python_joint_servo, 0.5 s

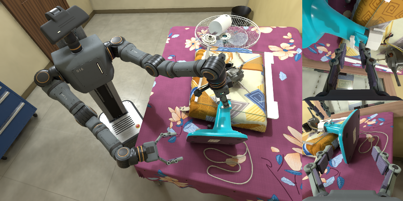R joints 62 -17 37 64 -61 124, 722 168 147, 31 94 -18, 90 -35 -27, 90. L joints 85 16 36 -13 -104 44, 689 451 201, 21 31 -93, -90 43 -6, 30. Torso joints 563. Camera 911 27 828, -55 21 -81, 52 85 -13
right.servo_j([1.087, -0.301, 0.650, 1.121, -1.066, 2.162])
right.gripper.move(0.090)
left.servo_j([1.489, 0.286, 0.631, -0.224, -1.817, 0.769])
left.gripper.move(0.030)
torso.move(0.563)

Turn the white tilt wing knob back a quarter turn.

right.servo_j([1.087, -0.301, 0.651, 1.121, -1.067, 2.162])
left.servo_j([1.444, 0.305, 0.629, -0.193, -1.765, 0.769])
